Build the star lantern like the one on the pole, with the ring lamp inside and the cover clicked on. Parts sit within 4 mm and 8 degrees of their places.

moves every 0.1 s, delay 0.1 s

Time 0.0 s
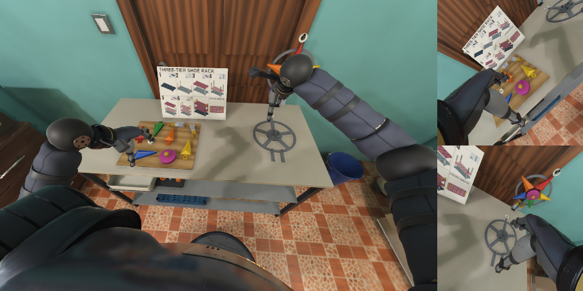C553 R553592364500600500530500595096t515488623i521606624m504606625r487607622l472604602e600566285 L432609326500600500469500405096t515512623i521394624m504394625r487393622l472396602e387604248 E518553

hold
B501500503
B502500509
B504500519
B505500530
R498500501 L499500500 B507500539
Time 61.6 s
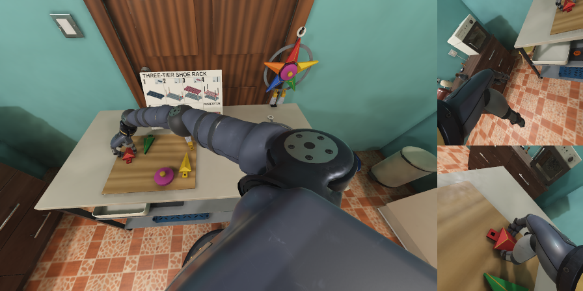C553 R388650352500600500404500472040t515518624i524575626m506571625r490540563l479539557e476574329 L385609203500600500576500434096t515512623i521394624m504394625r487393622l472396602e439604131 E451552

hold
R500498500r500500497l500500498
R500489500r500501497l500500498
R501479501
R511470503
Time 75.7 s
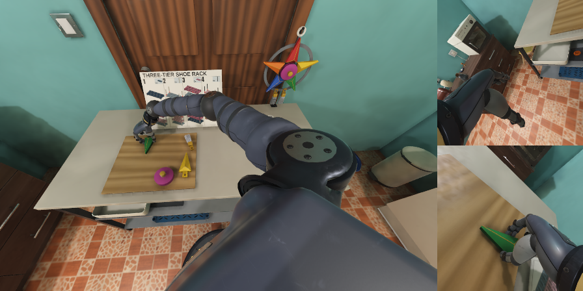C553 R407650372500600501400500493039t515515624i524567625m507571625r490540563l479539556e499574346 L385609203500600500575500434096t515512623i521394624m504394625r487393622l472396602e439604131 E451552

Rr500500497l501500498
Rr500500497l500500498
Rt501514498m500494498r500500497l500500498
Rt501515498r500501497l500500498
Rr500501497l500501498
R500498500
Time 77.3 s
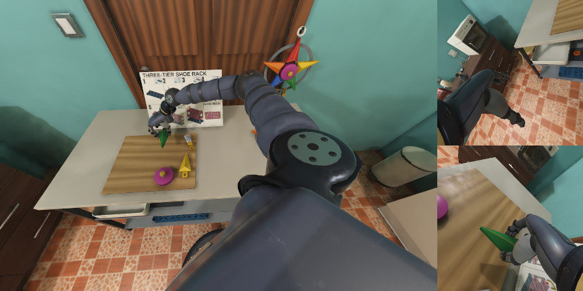C553 R434636371500600501401500486039t515514624i524566625m506570625r490542556l478542551e530563357 L385609203500600500575500434096t515512623i521394624m504394625r487393622l472396602e439604131 E451552

R555501499499495499500
R555501499499495499500
R555501498499495500500
R554500498500495500500
R554500498500495500500
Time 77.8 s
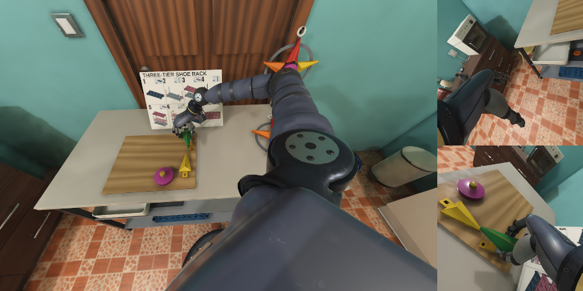C553 R466636370499600500403499476039t515514624i524566625m506570625r490542556l478542551e561560353 L385609203500600500575500434096t515512623i521394624m504394625r487393622l472396602e439604131 E451552

R555500498499495499500
R555500499499495499500
R554500499500495500500
R554500498500495500500
R555500498499495499500
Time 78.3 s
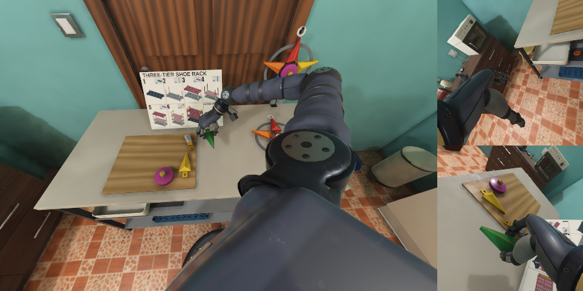C553 R492636369499600501405500468039t515514624i524566625m506570625r490542556l478542551e578556345 L385609203500600500575500434096t515512623i521394624m504394625r487393622l472396602e439604131 E451552

R555500498499495499500
R554501499500495500500
R555501499500495500500t500515498i499493498r500501500
R555500499500495500500e521492481
R555500498499495499500
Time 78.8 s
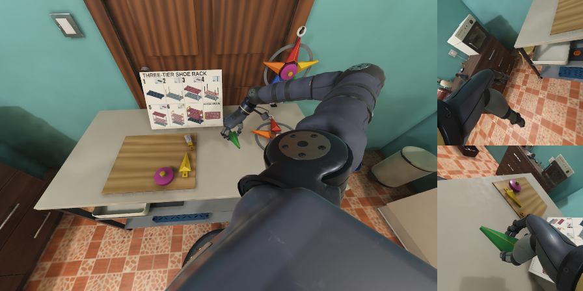C553 R524636368499600500409500459039t514514624i524566625m506570625r490543556l478542551e594548332 L385609203500600500575500434096t515512623i521394624m504394625r487393622l472396602e439604131 E451552

R554500498499495499500
R554501498500495499500
R554501499500495500500
R555500499500496500500
R555500499500496500500e509498488
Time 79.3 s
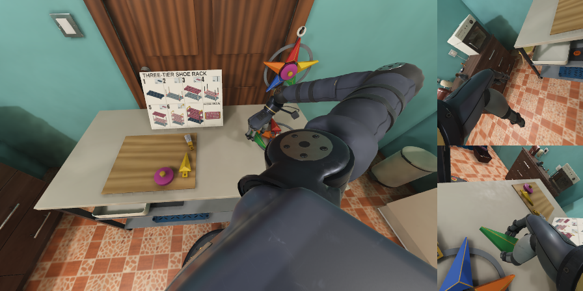C553 R554636367499600500413499451039t514514624i524566625m506570625r490543556l478542551e601544324 L385609203500600500575500434096t515512623i521394624m504394625r487393622l472396602e439604131 E451552

R554500498500495499500e507499490
R554500499500495499500e505501493
R554501498499495499500
R552504498499495500500
R545512499500496500500
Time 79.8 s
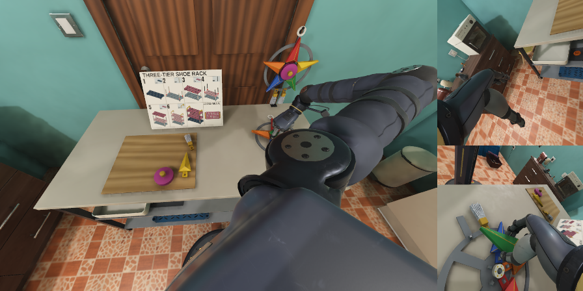C553 R580636366500600500417500444039t514514624i524566625m506570625r490543556l478542551e603544320 L385608203500600500576500434096t515512623i521394624m504394625r487393622l472396602e439604131 E451552

R534518500500497499500
R520520500500498499500
R508517500
R502510500
hold
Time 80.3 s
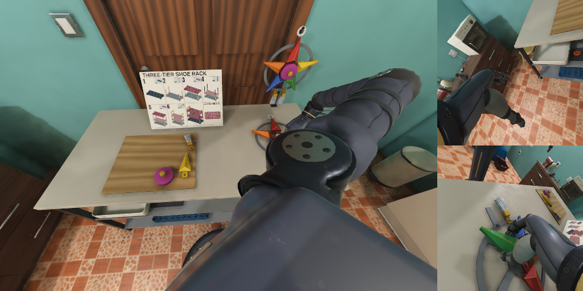C553 R595645366499600500420499440039t514514624i524566625m506570625r490543556l478542551e600548326 L385608203500600500575500434096t515512623i521394624m504394625r487393622l472396602e439604131 E451552

hold
hold
R500500500
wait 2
R499501500500499500500
R498502499
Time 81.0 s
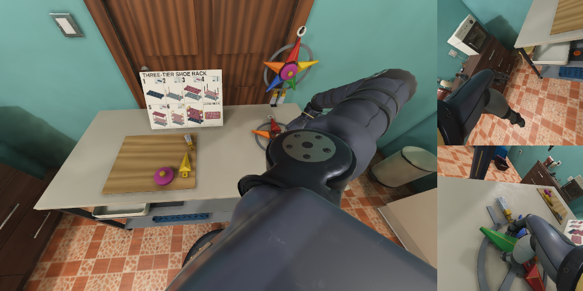C553 R595646366500600500420500440039t514514624i524566625m506570625r490543556l478542551e599548326 L385608203500600500576500434096t515512623i521394624m504394625r487393622l472396602e439604131 E451552

R498504499499499500500
R499504499499499500500
R500505500
R500505500
R500505500t502515498
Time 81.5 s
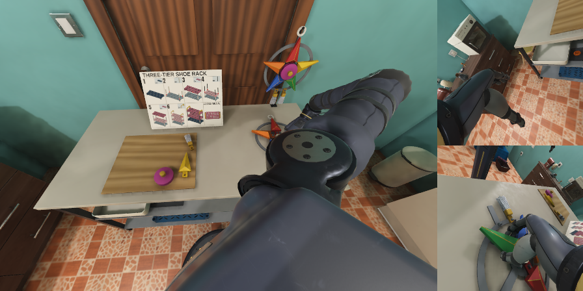C553 R595647365500600499421499439039t514514624i524566625m506570625r490543556l478542551e598549327 L385608203500600500575500434096t515512623i521394624m504394625r487393622l472396602e439604131 E451552

R500504500
R500504500
R500505500
hold
R500501500
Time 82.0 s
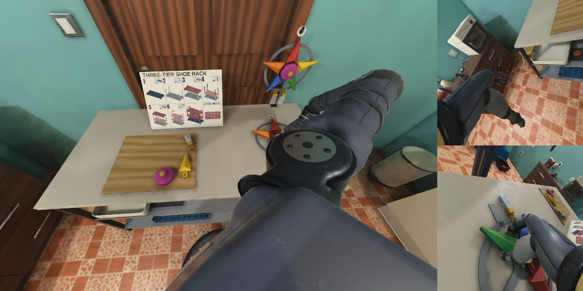C553 R595650366500600499421499439039t515514624i524566625m506570625r490543556l478542551e597550329 L385608203500600500575500434096t515512623i521394624m504394625r487393622l472396602e439604131 E451552

hold
hold
R500502499t501507499i500496499m500497499e497499502
Rt500499500i500499500m500499500e496499504
Rt500499500i500502500m500502500
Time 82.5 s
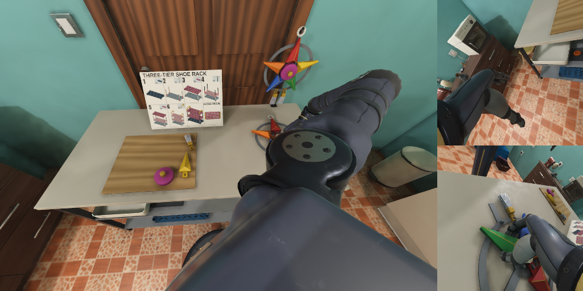C553 R595651366500600499421499439039t515514624i524566625m506570625r490543556l478542551e596551330 L385609203500600500575500434096t515512623i521394624m504394625r487393622l472396602e439605131 E451552

Rt500498500i500503500m500503500
Rt500497500i500504500m500504500
Rt500493500i500512500m500509500r500499502l500499501
Rt500487500i500521500m500516500r500500504l501498505
R500498500t500492500m500514500r500498506l500499503
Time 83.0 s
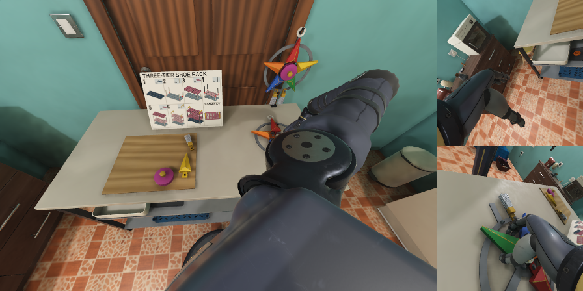C553 R595652365500600499421499439054t515508624i524575626m506578625r490542557l478542551e596551330 L385609203500600500576500434096t515512623i521394624m504394625r487393622l472396602e439605131 E451552

R500490500t500498500r500499503l501498505
R499480499500499500500r500497504l500500503
R493471498500496500500r500498503e511483484
R485467496500492500500r500499503l500500502e511482484
R476474494500487500500
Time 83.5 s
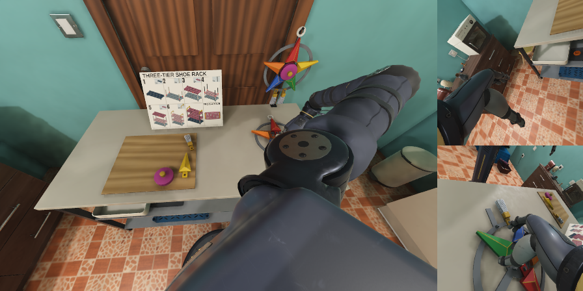C553 R592640365500600499425499434071t514503624i524590626m506589625r490539564l478540558e600544324 L385608203500600500576500434096t515512623i521394624m504394625r487393622l472396602e439604131 E451552

R469486493500483500500r500501501
R467496492500482500500r500501501l501500501
R466500492500482500500
R466500492499481500500r500500501l501499501
R466500492499481500500
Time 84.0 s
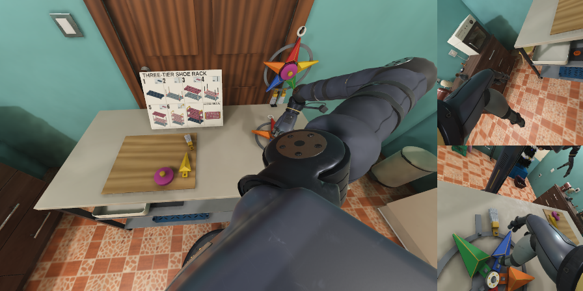C553 R575636360501600499450500413071t514503624i524590626m506590625r490540566l479540559e600542325 L385608203500600500575500434096t515512623i521394624m504394625r487393622l472396602e439604131 E451552

R466500492500482501500
R466500491500482501500
R467500491500482500500
R467500492500482500500
R467500492500481500500
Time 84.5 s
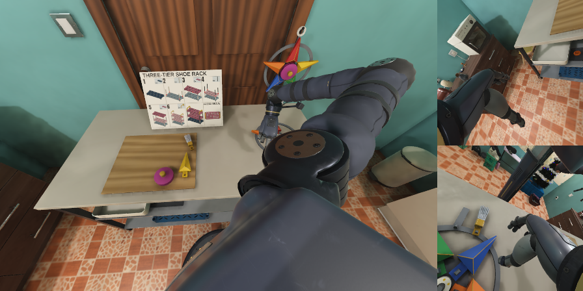C553 R559636357501600500479500402071t514503624i524590626m506590625r490540566l479539560e597544329 L385608203500600500576500434096t515512623i521394624m504394625r487393622l472396602e439604131 E451552

R466500491500481500500
R466500491500482500500
R466500492500482500500
R467500492500482500500
R467500492500482500500
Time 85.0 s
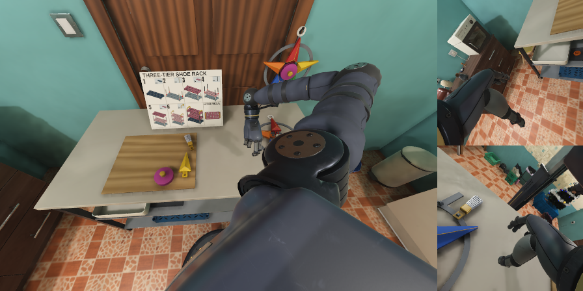C553 R539636352501600500516500401071t514503624i524590626m506590625r490540566l479539560e587551338 L385608203500600500576500434096t515512623i521394624m504394625r487393622l472396602e439604131 E451552

R466500491499481500500
R466500491499481500500
R466500492500482501500
R466500492500482501500e472509516
R467500492500482500500e468508516
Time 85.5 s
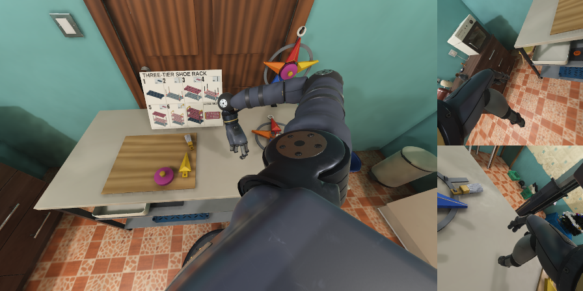C553 R523636348500600500546500411071t514503624i524590626m506590625r490540566l479539560e577558345 L385608203500600500576500434096t515512623i521394624m504394625r487393622l472396602e439604131 E451552

R467499492500481500500e465509515
R467500491500481500500
R466500491500482500500
R467500491500482500500
R467500492500482500500
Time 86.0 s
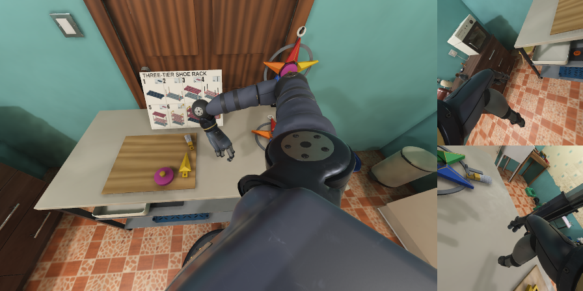C553 R503637343501600500575499434071t514503624i524590626m506590625r490540566l479539560e555564354 L385609203500600500576500434096t515512623i521394624m504394625r487393622l472396602e439604131 E451552

R466500492500482500500
R466500492500481501500
R467500491500481501500e461502503
R467500491500482500500e457495502
R466500492500482500500e456488501
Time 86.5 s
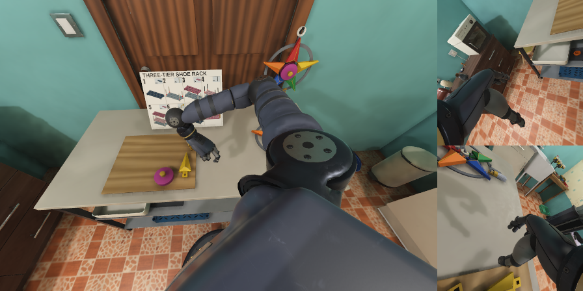C553 R485636338500600500593500463071t514503624i524590626m506590625r490540566l479539560e533566356 L385608203500600500576500434096t515512623i521394624m504394625r487393622l472396602e439604131 E451552

R466500492500481500500e454486498
R467500491500481500500e456483496
R468501491500482501500e457485493
R471504493500484501500e462491491
R475507494500486500500e469493491
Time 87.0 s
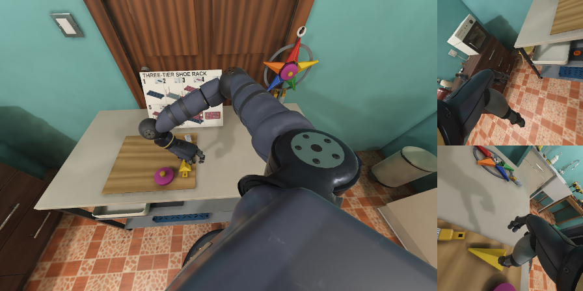C553 R468638334500600500600500496071t514503624i524590626m506590625r490540566l479539560e510559354 L385609203500600500576500434096t515512623i521394624m504394625r487393622l472396602e439604131 E451552

R483510496500490500500e477499492
R490512498500495500500e486505494
R496508499500498500500e494504497
hold
hold
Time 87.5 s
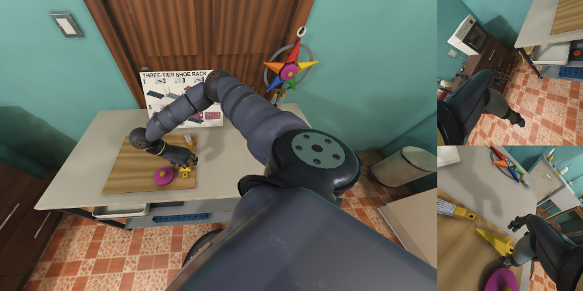C553 R463642333501600500600499506071t514503624i524590626m506590625r490540566l479539560e503560351 L385609203500600500575500434096t515512623i521394624m504394625r487393622l472396602e439604131 E451552

hold
R500500500
hold
R500502500t501504500i500496500m500496500
R500508501500500501500t501505500m500495500
R500515502i500495500m500495500
R500517502t500505500i500495500m500495500
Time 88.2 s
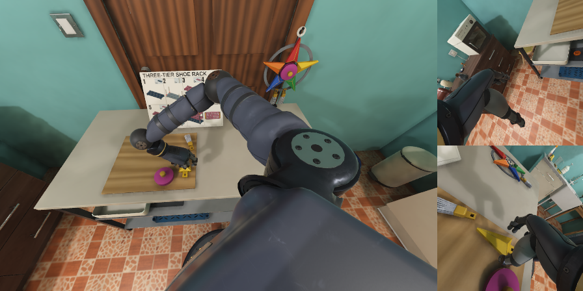C553 R463644333500600500600500506064t515507624i524586626m506586625r490540566l479539560e503560351 L385609203500600500576500434096t515512623i521394624m504394625r487393622l472396602e439604131 E451552

R500516501t500504500i500495500m500495500
R500511501t500504500i500495500m500495500
R500507500t500504500i500495500m500495500
Rt500504500i500495500m500495500
Rt500504500i500495500m500495500
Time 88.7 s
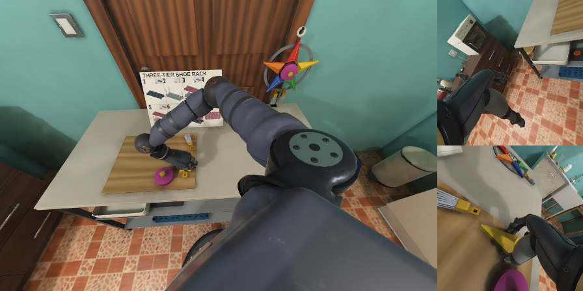C553 R463650334500600500600500506049t515513624i524578626m506577625r490540566l479539560e502564350 L385609203500600500575500434096t515512623i521394624m504394625r487393622l472396602e439604131 E451552

Rt500504500i500495500m500495500
Rt500504500i500494500m500495500
Rt500499500i500494500m500501500
Ri500494500m500501500
Ri500494500
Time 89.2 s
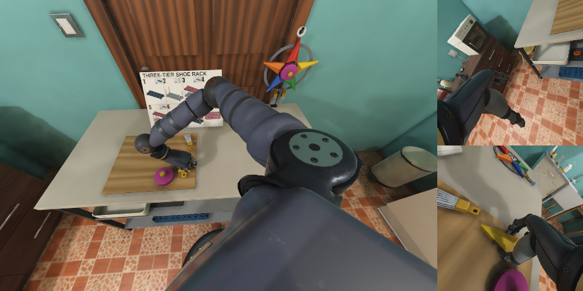C553 R463650334500600500600500506044t515514625i524570626m506575625r490540566l479539560e502564350 L385609203500600500575500434096t515512623i521394624m504394625r487393622l472396602e439604131 E451552

Rt500506499i500499499m500497499
Rt501512499i499498499m500495499r500501498l500501498
Rt501517498i499496499m500493499r500500497l500500497
Rt501514498i499494498r500500497l501500497
Rt501514498i499492498m500492498r500500497l501500497
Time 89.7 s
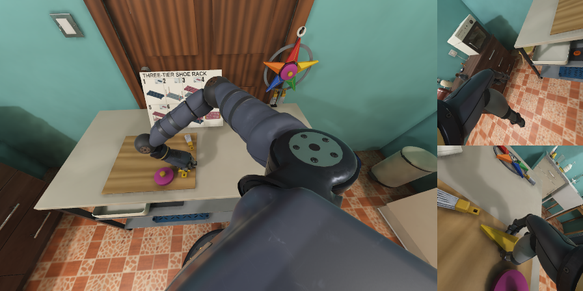C553 R463650334500600500600500506040t515517624i524570626m506574625r490540564l479539557e502564350 L385609203500600500575500434096t515512623i521394624m504394625r487393622l472396602e439604131 E451552

Rr500500497
Rr500500497l500500498
R500499500r500500497l500500498
R500490500
R502480500500501500500r500501497l500501498
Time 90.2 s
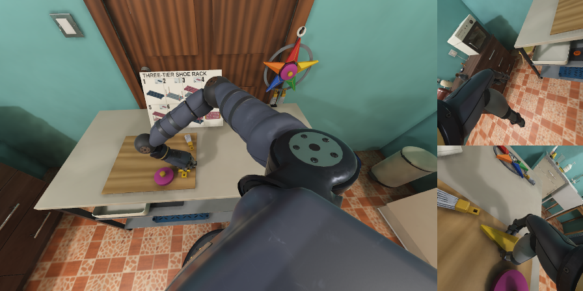C553 R463649334500600500600500506040t516517624i524569625m507573625r490540559l479540554e502564350 L385609203500600500576500434096t515512623i521394624m504394625r487393622l472396602e439604131 E451552

R510472503500503500500
R520469508501505500500
R534477513500509500500r500501499l500501499
R545488517500512500500
R550496519500513500500
